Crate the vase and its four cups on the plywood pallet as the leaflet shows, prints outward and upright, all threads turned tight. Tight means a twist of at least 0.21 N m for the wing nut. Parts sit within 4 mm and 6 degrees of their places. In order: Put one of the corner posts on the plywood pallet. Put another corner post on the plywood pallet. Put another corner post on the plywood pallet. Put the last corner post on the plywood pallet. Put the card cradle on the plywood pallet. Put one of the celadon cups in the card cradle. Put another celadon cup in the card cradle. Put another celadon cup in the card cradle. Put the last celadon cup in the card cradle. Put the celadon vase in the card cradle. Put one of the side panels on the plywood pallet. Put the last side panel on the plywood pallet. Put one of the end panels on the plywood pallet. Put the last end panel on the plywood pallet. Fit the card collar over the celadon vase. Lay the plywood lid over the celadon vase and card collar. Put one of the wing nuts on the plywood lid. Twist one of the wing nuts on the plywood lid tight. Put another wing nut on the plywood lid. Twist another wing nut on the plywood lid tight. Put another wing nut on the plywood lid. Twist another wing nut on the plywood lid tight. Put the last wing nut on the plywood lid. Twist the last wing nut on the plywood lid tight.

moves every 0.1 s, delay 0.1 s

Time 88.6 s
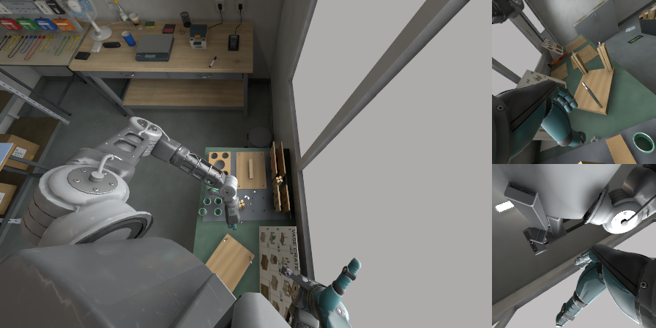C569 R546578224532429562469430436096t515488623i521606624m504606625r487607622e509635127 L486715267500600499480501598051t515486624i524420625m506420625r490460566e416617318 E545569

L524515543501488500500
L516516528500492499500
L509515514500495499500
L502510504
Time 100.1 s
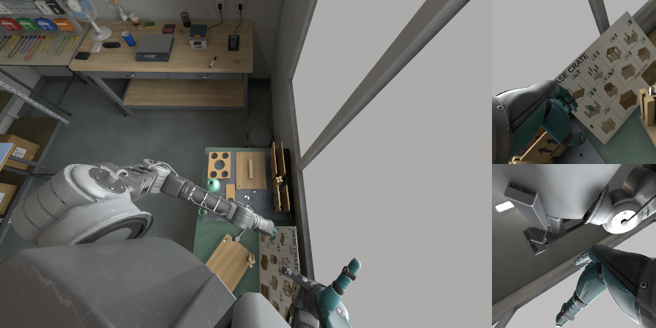C569 R546578224532429562469430436096t515488623i521606624m504606625r487607622e509635127 L523712253501600499403502523051t515486624i524420626m506420625r490460566e418639292 E545569

L525501560501484501500e512497511
L524502559500484501500
L525503560500484500500
L524505559500484500500
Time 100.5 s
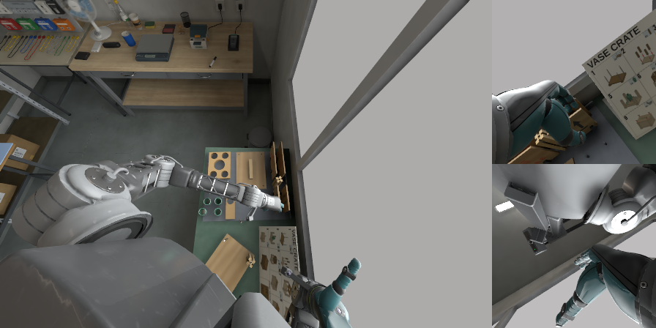C569 R546578224532429562469430436096t515488623i521606624m504606625r487607622e509635127 L532713275500600499400500502051t515486624i524420626m506420625r490460566e422638296 E545569

L525506559501485500500
L524507559501485500500
L524509557500485500500
L521513552500486500500
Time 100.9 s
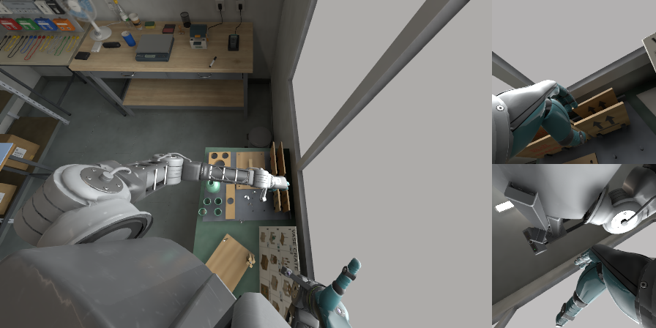C569 R546578224532429562469430436096t515488623i521606624m504606625r487607622e508635127 L543716302500600499402500478051t515486624i524420626m506420625r490460566e434638298 E545569

L516515540501489500500
L509515523501494500500
L504512509
L502506503500499500500
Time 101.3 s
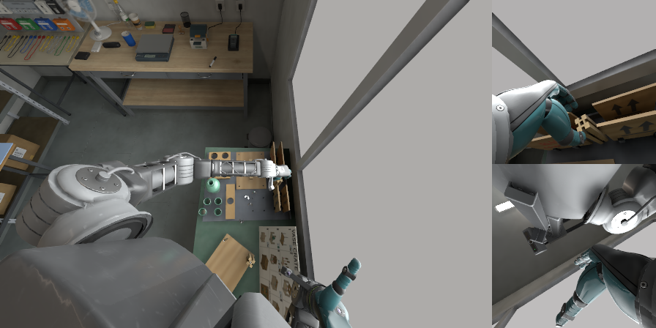C569 R546578224532429562469430436096t515488623i521606624m504606625r487607622e508635127 L548722314500600500405500468051t515486624i524420626m506420625r490460566e442638297 E545569

hold
hold
hold
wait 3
L500508500500502500500
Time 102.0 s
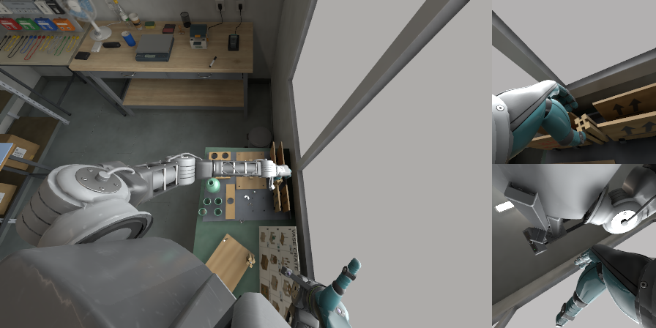C569 R546578224532429562469430436096t515488623i521606624m504606625r487607622e509635127 L548722314500600500405500468051t515486624i524420626m506420625r490460566e443638297 E545569

L501516500500504500500
L501521500500504500500
L501521500500503500500
L500518500
